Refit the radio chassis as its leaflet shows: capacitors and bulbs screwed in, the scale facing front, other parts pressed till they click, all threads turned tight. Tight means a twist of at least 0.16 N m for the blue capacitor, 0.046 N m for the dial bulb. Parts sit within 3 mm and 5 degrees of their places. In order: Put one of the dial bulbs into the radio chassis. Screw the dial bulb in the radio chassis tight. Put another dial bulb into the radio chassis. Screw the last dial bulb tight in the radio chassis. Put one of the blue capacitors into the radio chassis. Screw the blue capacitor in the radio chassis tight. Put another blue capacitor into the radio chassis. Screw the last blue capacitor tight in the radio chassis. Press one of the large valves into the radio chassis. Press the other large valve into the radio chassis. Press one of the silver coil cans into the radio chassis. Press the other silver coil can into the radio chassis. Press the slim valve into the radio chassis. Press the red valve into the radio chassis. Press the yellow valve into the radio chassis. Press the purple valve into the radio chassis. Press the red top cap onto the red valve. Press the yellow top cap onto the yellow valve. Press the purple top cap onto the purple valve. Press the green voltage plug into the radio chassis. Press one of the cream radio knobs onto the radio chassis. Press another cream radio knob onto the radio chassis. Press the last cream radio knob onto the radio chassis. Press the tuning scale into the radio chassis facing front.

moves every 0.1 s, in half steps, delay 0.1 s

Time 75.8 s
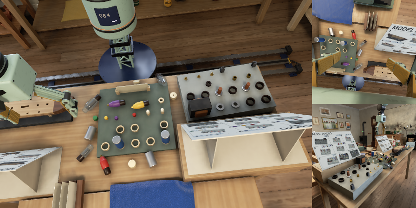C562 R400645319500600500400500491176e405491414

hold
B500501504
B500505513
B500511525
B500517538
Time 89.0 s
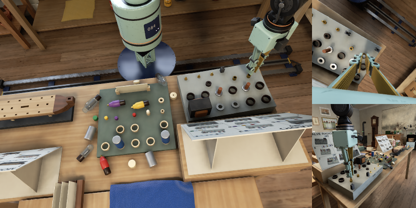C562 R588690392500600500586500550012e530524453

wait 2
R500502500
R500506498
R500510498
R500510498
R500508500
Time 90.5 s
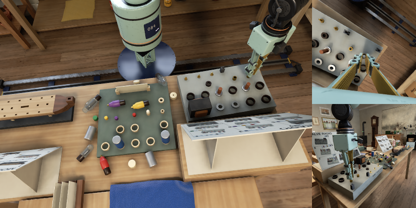C562 R588694391500600500587500550012e531526451

hold
hold
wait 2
R498500500500516500500
R498500500500534500500
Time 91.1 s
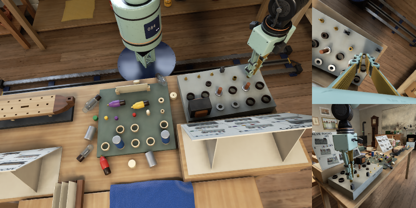C562 R588694391500600500587500549012e531526451

R498500500500554500500
R500500500500570502500
R500500500500578502500
R498500500500580500500
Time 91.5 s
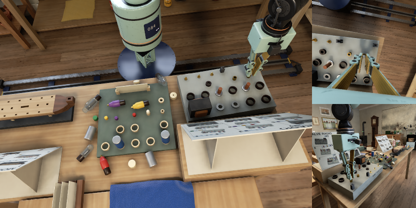C562 R588694391499600500600501506012e531526451

R498500500500578498500
R498500500500578500500
R500500500500578502500
R500500500500578502500
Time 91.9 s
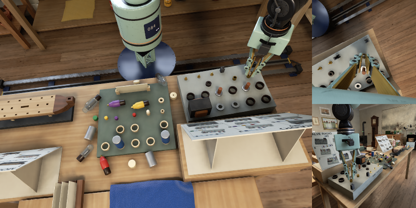C562 R588694391500600500585500447012e531525451

R500500500502578500500
R498500500502578498500
R498500500498578500500
R500500500498578502500
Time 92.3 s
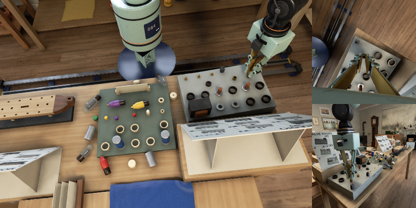C562 R588694391501600501547500412012e531526451

R500500500500578502500
R500500500502578498500
R500500500500578498500
R500500500500578500500
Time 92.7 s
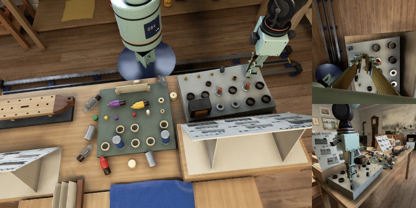C562 R588694392501600500481500402012e531526451

R500500500500578502500
R500500500500580500500
R500500500500580500500
R500500500500578500500
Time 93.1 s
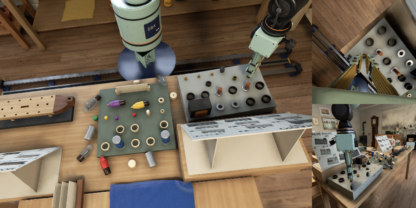C562 R588695392500600501428500431012e531526451

R500500500500578500500
R500500500500578500500
R500500500498578500500
R500500500500578500500
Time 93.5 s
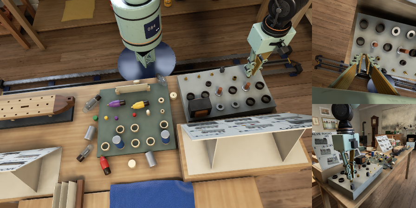C562 R588695392500600500401500484012e531526451

R500500500500580500500
R500500498500580500500
R500500500500578500500
R500500498500578500500
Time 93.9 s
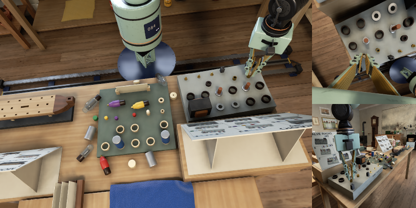C562 R588695392500600500410500544012e531526451

R500500498500578500500
R500500500498578500500
R500500500500580500500
R500500498500580500500
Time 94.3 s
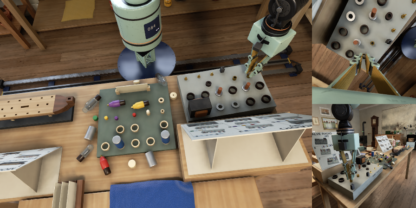C562 R588695392500600500451500587012e531526451

R500500498500578500500
R498500498498578500500
R500500498500578500500
R500500498500578500500
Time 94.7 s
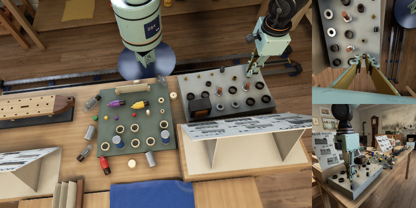C562 R588695392500600500510500600012e531526451

R500500500500568500500
R498500500498550500500
R498500500500528500500
R500500500500510500500
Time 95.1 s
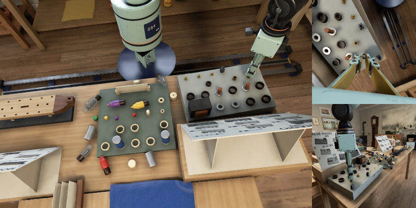C562 R588695392500600500553500585012e531526451

hold
hold
R498500500500502500510
hold
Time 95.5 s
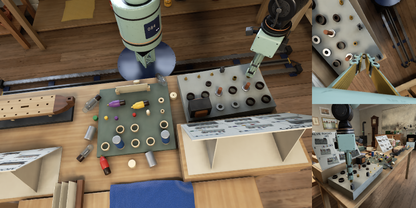C562 R588695392500600500554500584012e531526451

hold
hold
R502500500500496500500
R502500500500482500500
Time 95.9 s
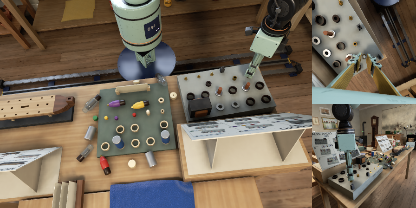C562 R588695392500600500555500583023e531526451

R500500500500466500500
R500500500500444500500
R500500500500428500500
R500500500500422500500
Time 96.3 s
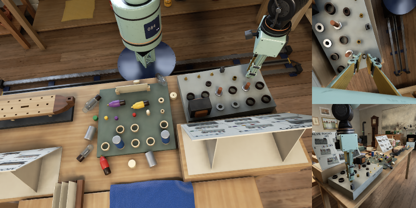C562 R588695392500600500525500597023e531526451

R500500500500420500500
R500500500500420500500
R500500500500422500500
R500500500500422500500
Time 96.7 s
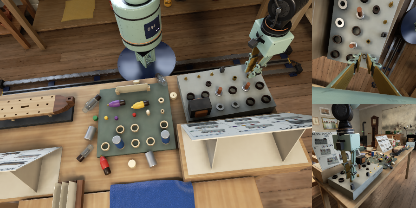C562 R588695392500600500464500593023e531526451

R500500500500422500500
R498500500500422500500
R498500500500422500500
R500500500500420500500
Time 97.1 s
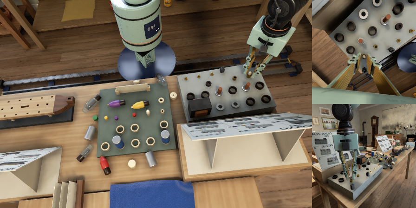C562 R588695392500600500418500557023e531526451

R500500500500420500500
R500500500500422500500
R500500500500422500500
R500500500500422500500
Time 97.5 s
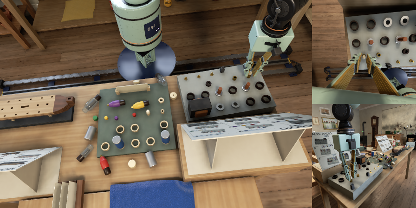C562 R588695392500600500400500507023e531526451

R500500500500422500500
R500500500500422500500
R500500500500420500500
R500500500500420500500
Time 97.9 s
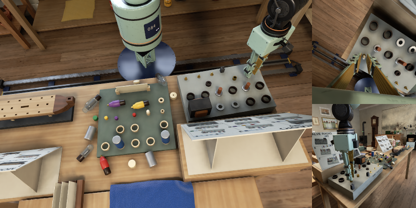C562 R588695392500600500418500442023e531526451

R500500500500422500500
R500500500500422500500
R500500500500422500500
R500500500500422500500
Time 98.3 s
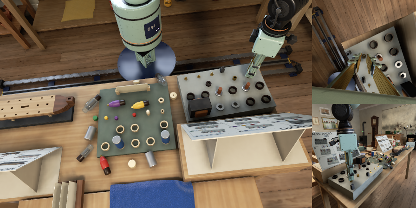C562 R588695392500600500466500406023e531526451

R500500500500422500500
R500500500500422500500
R500500500500420500500
R500500500500420500500
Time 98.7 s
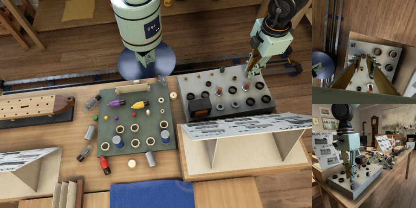C562 R588695392500600500526500403023e531526451

R500500500500422500500
R500500500500422500500
R500500500500422500500
R500500500500422500500
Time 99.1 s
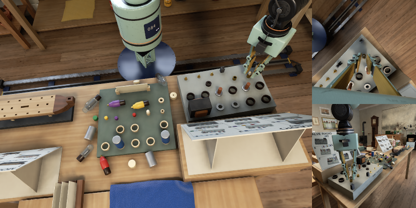C562 R588695392500600500577500436023e531526451

R500500500500422500500
R500500500500420500500
R500500500500420498500
R500500500500422498500
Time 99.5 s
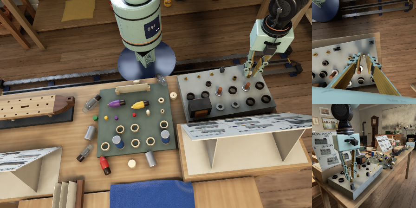C562 R588695392500600500600500492023e531526451

R498500500500424500500
R500500500500434500500
R500500500500452500477
R500500500500474500500
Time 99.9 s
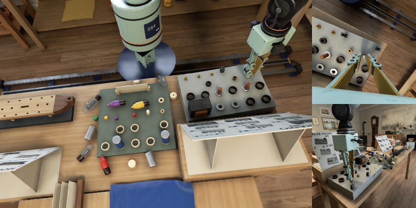C562 R588695392500600500590500544023e531526451

R500500500500490500500
hold
hold
hold
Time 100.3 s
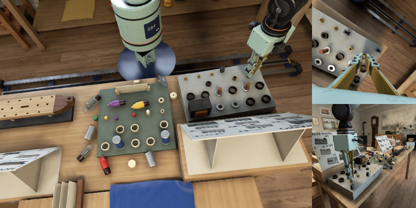C562 R588695392500600500586500551012e531526451

R500500500500516500500
R500500500500534500500
R500500500500556500500
R500500500500572500500
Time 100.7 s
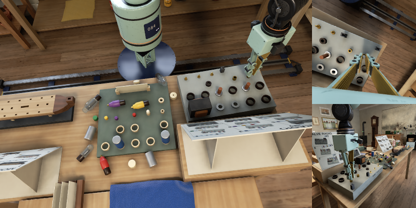C562 R588695392500600500594500534012e531526451

R500500498500578500500
R500500498500578500500
R500500500500578500500
R500500500500578500500
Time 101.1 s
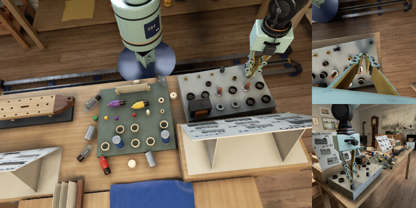C562 R588695392500600500597500475012e531526451

R500500500500578500500
R500500498500580500500
R500500500500580500500
R500500500500578500500
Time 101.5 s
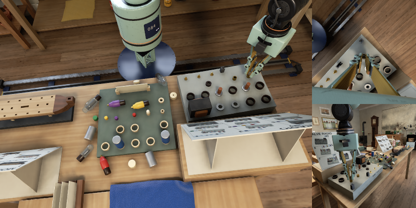C562 R588695392500600500565500424012e531526451

R500500500500578500500
R500500500500580500500
R500500500500578500500
R500500500500578500500
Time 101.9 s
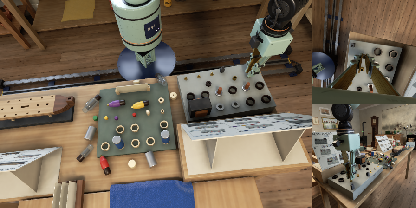C562 R588695392500600500510500400012e531526451

R500500500500580500500
R500500500500580500500
R500500500500578500500
R500500500500578500500
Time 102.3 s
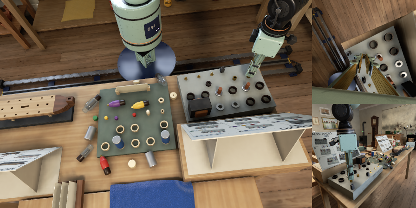C562 R588695392500600500451500413012e531526451

R500500500500578500500
R500500500500578500500
R500500500500580500500
R500500500500580500500
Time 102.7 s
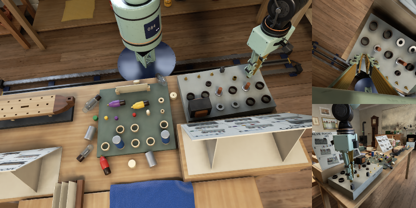C562 R588695392500600500410500456012e531526451

R500500500500578500500
R500500500500578500500
R500500500500580500500
R500500500500580500500
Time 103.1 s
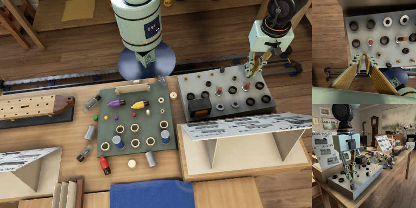C562 R588695392500600500400500508012e531526451

R500500500500578500500
R500498500500578500500
R500498500500578500500
R500498500500578500500
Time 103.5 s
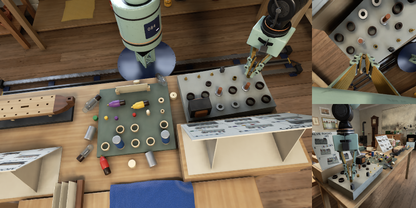C562 R588695392500600500428500569012e531526451

R500498500500580500500
R500498500500580500500
R500498500500578500500
R500498500500578500500
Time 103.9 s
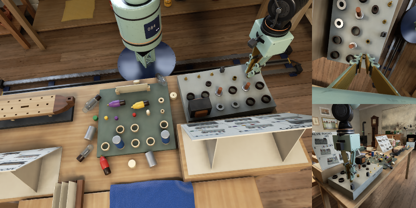C562 R588695392500600500481500598012e531526451

R500498500500578500500
R500498500500578500500
R500498500500568500500
R500498500500550500500
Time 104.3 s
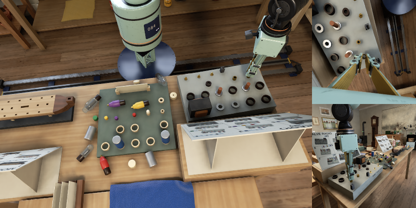C562 R588695392500600500539500592012e531526451

R500498500500530500500
hold
hold
hold
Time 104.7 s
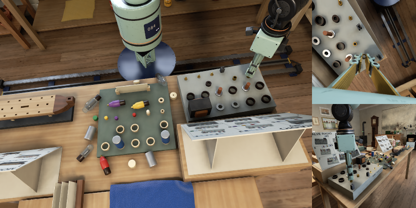C562 R588695392500600500556500583012e531526451

hold
hold
hold
R500496500
hold
hold
R500496500500500500510
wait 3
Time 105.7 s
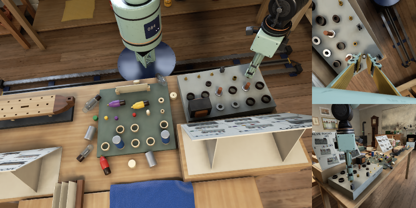C562 R588695392500600500555500583022e531526451

R500502500500496500500
R500500500500484500500
R500500500500466500500
R500500500500444500500
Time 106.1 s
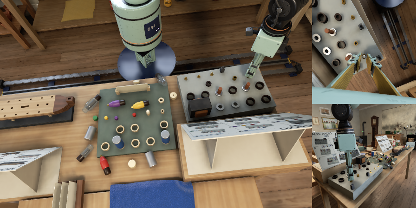C562 R588695392500600500548500588023e531526451

R500500500500428500500
R500500500502422500500
R500500500502420500500
R500502500500420500500
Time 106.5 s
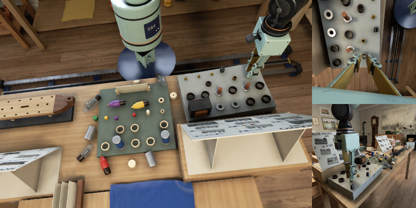C562 R588695392500600500495500600023e531526451

R498500500500420500500
R500500500500422500500
R500500500500422500500
R500500500500420500500
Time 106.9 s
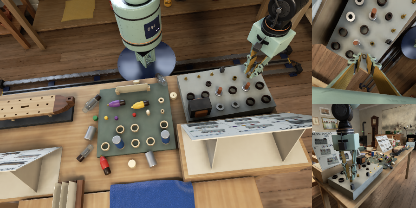C562 R588695392500600500439500579022e531526451

R500500500500420500500
R500500500500422500500
R500500500500422500500
R500500500500422500500
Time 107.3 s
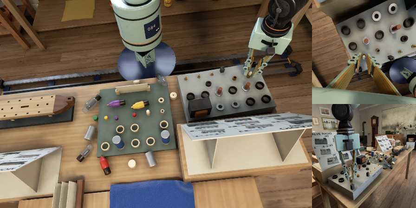C562 R588695392500600500404500529022e531526451

R500500500500420500500
R500500500500420500500
R500500500500422500500
R500500500500422500500
